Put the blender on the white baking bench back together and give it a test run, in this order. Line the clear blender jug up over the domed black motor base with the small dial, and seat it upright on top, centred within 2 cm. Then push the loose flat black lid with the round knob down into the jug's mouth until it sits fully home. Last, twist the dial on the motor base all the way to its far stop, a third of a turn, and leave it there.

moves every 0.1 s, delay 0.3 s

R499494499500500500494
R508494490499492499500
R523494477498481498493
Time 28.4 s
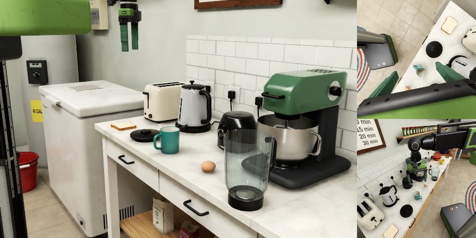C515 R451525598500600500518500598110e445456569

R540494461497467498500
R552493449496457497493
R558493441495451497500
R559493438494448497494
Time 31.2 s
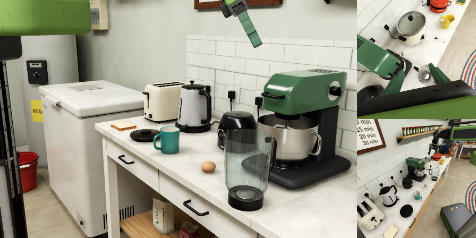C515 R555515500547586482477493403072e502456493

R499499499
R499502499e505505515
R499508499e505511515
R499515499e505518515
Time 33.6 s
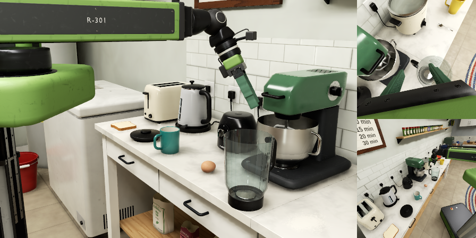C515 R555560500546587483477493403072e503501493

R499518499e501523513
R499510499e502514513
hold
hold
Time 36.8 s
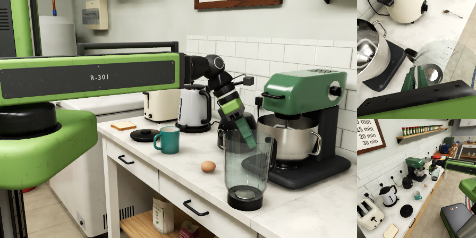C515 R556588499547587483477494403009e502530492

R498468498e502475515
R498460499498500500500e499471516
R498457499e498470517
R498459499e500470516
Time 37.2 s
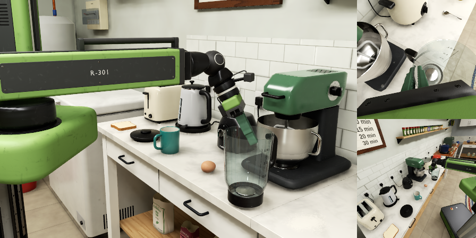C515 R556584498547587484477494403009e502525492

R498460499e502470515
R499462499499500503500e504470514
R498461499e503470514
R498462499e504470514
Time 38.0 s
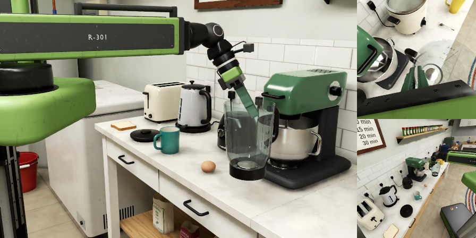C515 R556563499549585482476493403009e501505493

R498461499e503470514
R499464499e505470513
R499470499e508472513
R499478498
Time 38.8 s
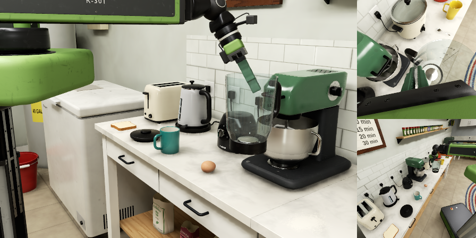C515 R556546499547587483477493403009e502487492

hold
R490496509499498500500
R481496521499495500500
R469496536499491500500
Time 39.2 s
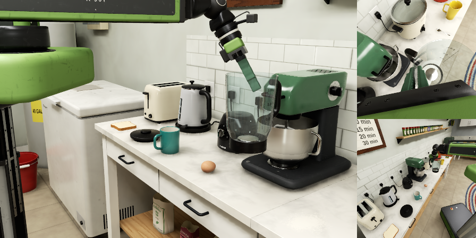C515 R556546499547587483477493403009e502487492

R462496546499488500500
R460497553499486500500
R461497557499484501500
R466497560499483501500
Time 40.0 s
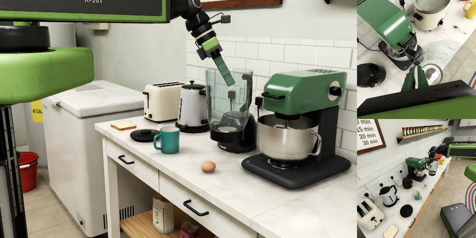C515 R538546527550587495502493400009e486487509

R509495572499483500500
R512495571499483500500
R514494570500484500500
R514494571500484500500
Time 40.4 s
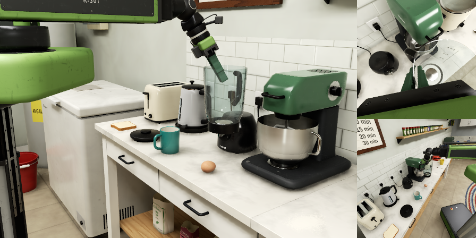C515 R538546551550587504521493403009e488487524

R514494570499485500500
R514494570499484499500
R513494570499484499500
R513494570500484499500
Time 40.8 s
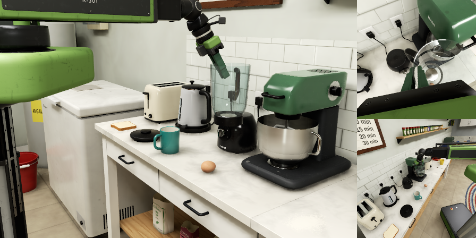C515 R543546573547587513538493408009e495487540

R514493569500484499500
R514493567500485499500
R513492563499486499500
R511492554499488499500
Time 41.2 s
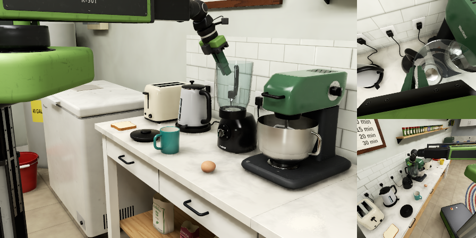C515 R547547596544587521554493416009e502487557

R509492542499490499500
R506492526
hold
hold
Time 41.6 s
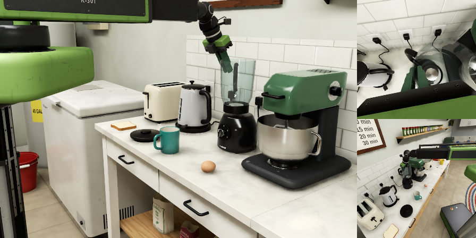C515 R551547615541587527565493425009e508486572

hold
hold
R499494498e501505512
R499499498500499498500e501511512
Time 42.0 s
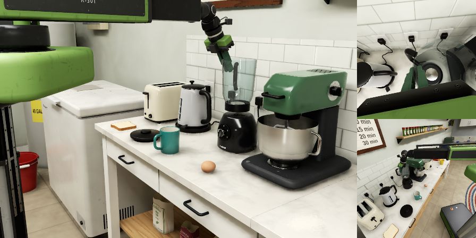C515 R552547619540587529567493426009e510486575

R499505498e501516512
R498507498e501518513
Re503513516
hold
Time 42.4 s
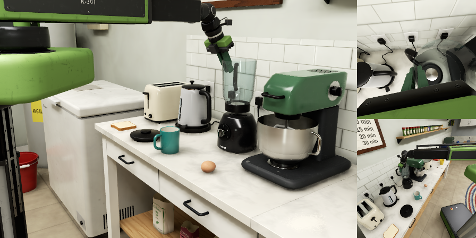C515 R552548619540587530568494427009e510488574

hold
hold
R499491499
hold
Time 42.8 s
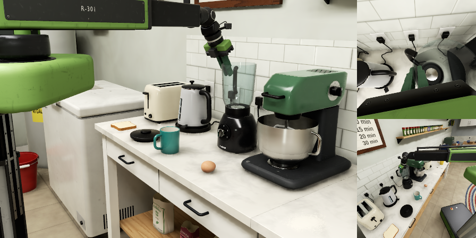C515 R552551619541586530568493427009e509491574

hold
hold
R498491498
hold
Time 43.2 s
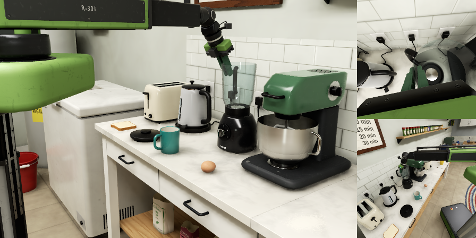C515 R552551619540587530568494427009e510491574

hold
R499493498500500500535
hold
hold
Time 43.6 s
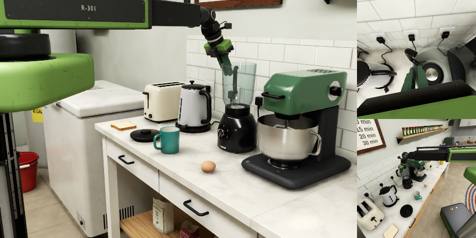C515 R552551619540587530568494427009e509491574

hold
R499494499
hold
hold
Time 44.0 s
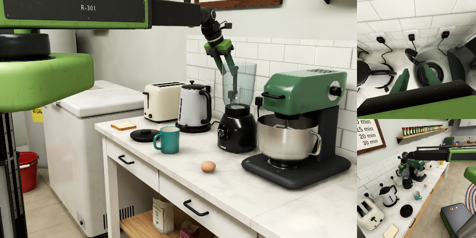C515 R552551618540587529568494427044e510491574

hold
hold
hold
hold
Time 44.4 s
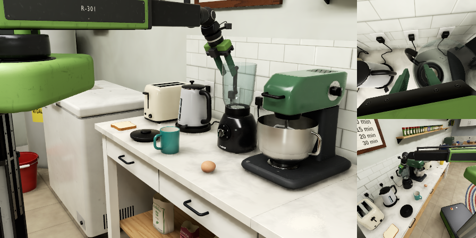C515 R552551618540587530568493427044e510491574

R499491500
R499485499e503493515
R499476499e503484515
R499466499e502476513
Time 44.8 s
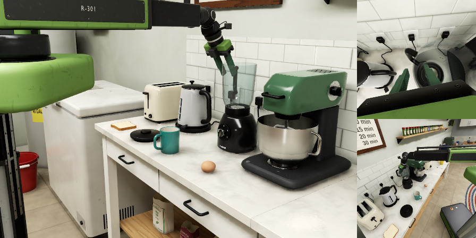C515 R552551618540587530568493427044e510491574

R499458499e500471513
R499455499e499470512
R499457499e501470513
R499462499e505470516
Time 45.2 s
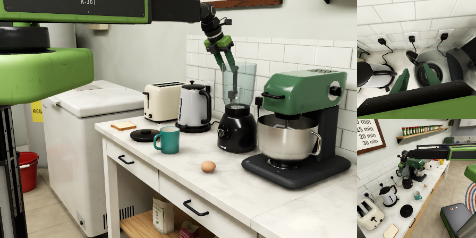C515 R552544619541586530568493427044e509485574

R499471499e507476518
hold
hold
hold
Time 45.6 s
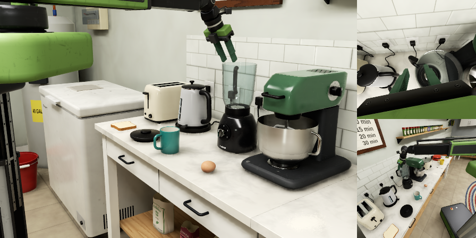C515 R552535619541586530568493427044e509475574

hold
R481492503501498499507
R462492508501496499515
R441491513501493499500
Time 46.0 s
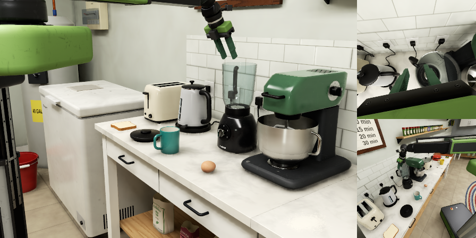C515 R552534619540587529568493427044e509474574

R429491516501491500508
R423491517502490500500
R421491518503490500507
R420491518503490500500
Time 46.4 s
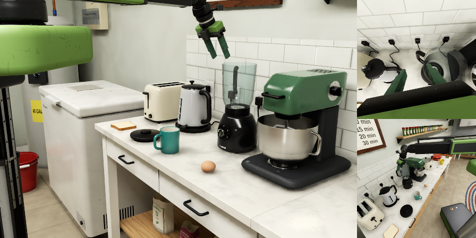C515 R537533622539586533572493431067e497474574

R420491518503490500504
R420491518503490500500
R420490517503490500500
R419490516504490500500
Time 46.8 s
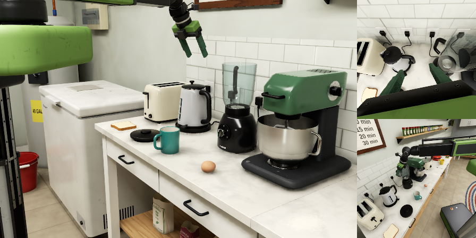C515 R512532628536585539579495439078e477474574

R420489515504490501500
R422489514504490501500
R426489513504490501500
R436489512504491500500
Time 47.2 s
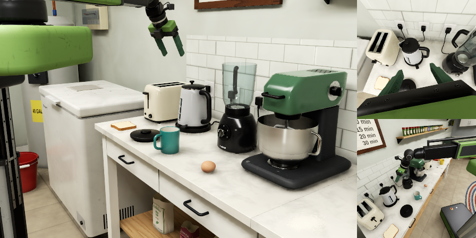C515 R487531633531583546585497448078e457474574

R447490509503492500500
R466491505
R481493502501497501500
R493493500501499501500
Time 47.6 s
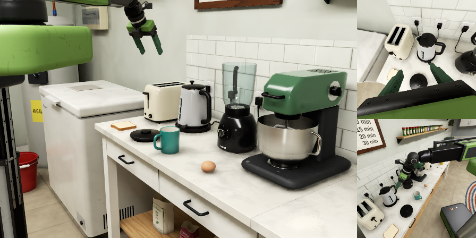C515 R466530637527581552590499456078e442474573

hold
hold
hold
hold
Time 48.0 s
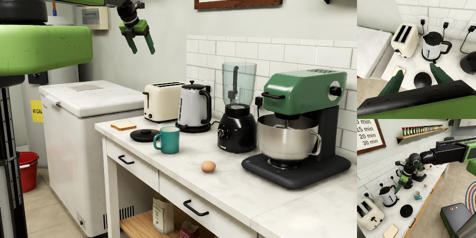C515 R461529638525581554591500458078e439474573

R499495499
R499497499
R499501499e503508517
R499506499e503513517
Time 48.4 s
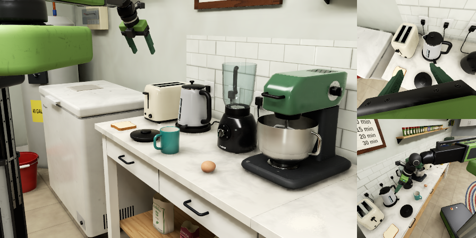C515 R461529638524581554591500459078e439474573

R499512499e503518517
R499517499e503523517
R499522500e504526518
R499526500e504529519
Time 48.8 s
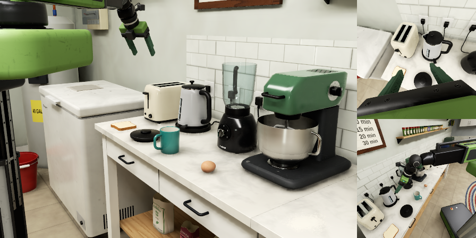C515 R461533638525581554591500458078e439477573

R499530499e505530521
R499531499e505530520
R499530499e505530519
R499528499e504530518
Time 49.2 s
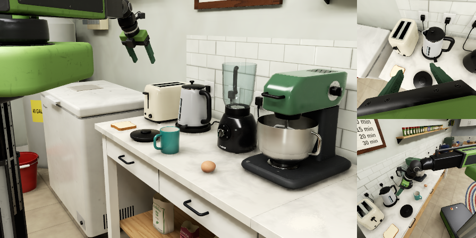C515 R461542638524581553591500458078e439486573

R499528499e504530517
R499528499e503530517
R499528499e503530517
R499528499e503530516
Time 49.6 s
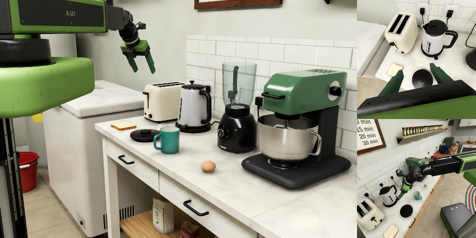C515 R461552638524582552591500459078e439496574

R499528499e503530516
R499528499e503530516
R499528499e503530516
R499528499e503530516
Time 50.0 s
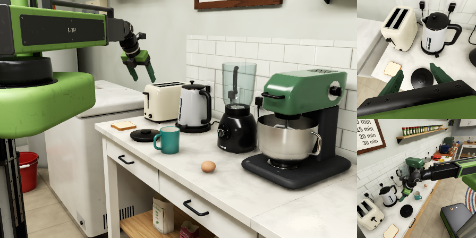C515 R461562638524582552591500458078e439506574

R499527499e503530515
R499527499e503530515
R499527499e503530515
R499527499e503530515
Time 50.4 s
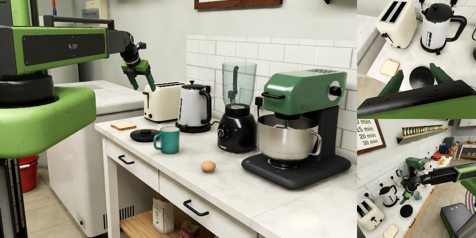C515 R461572638524582552591500458078e439516574

R499529499e503530516
R499528499e503530516
R499527499e503530515
R499527499e503530515
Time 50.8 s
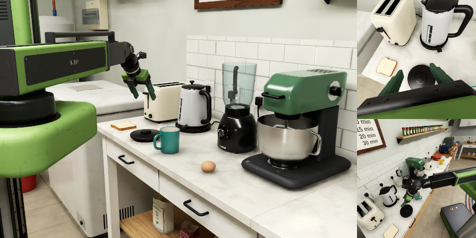C515 R461582638524582553591500458078e439526574

R499527500e503530515
R500528500e503530516
R500528500e503530516
R500527499e503530514
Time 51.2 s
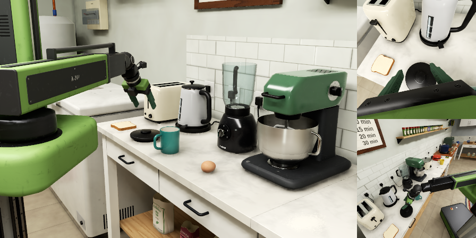C515 R461592638524582553591500459078e439536574

R499528499e503530514
R499526499e502530513
R499524499e501530512
R499520499e501529510
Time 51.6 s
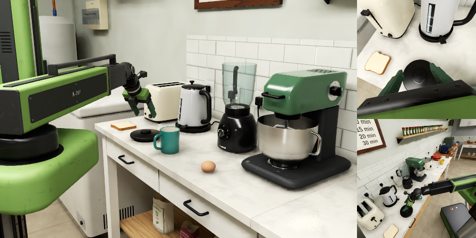C515 R461602638524582553591500458078e440546575

R499514499e501523510
R499508499e502516512
R499502500e502508513
hold
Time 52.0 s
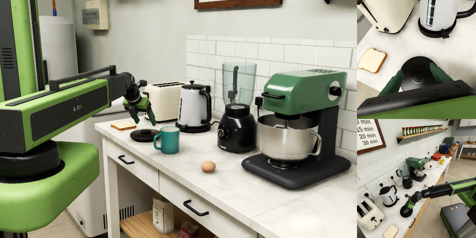C515 R461611638524581554591500458078e439555574

hold
hold
R499494499
R499498499497500501500
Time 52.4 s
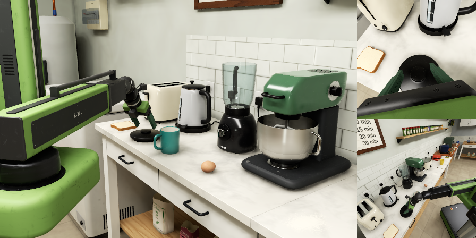C515 R461613638525581554591500458078e439558574

R500503499493500503500
R500506500491500504500
R500506500491500504500
R499504500492500504500
